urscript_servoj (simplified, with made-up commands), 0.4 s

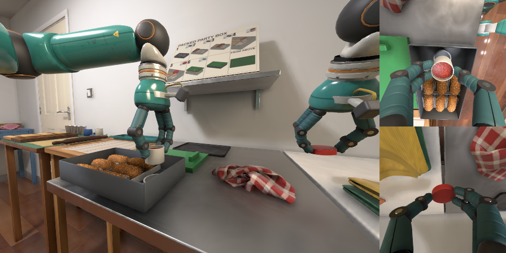R joints 99 58 -54 114 65 -95 -16, 560 -127 97, 44 0 -90, 0 100 0, 38, tips 0 -28 145, 12 29 146, -12 26 147. L joints 95 82 -52 129 -81 96 -110, 405 225 90, 0 0 -100, -100 1 0, 35, tips 0 27 145, 12 -26 146, -12 -24 147. Torso joints 370. Base. Head 24 4. Camera 177 37 159, 91 40 -7, 40 -92 0
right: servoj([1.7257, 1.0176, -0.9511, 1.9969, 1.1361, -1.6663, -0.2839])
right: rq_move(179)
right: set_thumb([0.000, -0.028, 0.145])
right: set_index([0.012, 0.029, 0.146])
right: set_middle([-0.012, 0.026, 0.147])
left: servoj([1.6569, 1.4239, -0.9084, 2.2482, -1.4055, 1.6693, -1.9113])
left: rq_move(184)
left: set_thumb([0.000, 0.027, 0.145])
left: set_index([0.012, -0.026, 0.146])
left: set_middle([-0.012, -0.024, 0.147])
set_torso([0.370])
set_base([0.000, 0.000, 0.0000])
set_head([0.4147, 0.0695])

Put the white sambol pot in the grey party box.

right: rq_move(209)
right: set_thumb([0.000, -0.012, 0.141])
right: set_index([0.012, 0.012, 0.141])
right: set_middle([-0.012, 0.012, 0.143])
left: servoj([1.6227, 1.4161, -0.9245, 2.2517, -1.4484, 1.6454, -1.9134])
left: rq_move(214)
left: set_thumb([0.000, 0.018, 0.143])
left: set_index([0.012, -0.021, 0.145])
left: set_middle([-0.012, -0.018, 0.145])
set_base([0.000, 0.000, 0.0001])
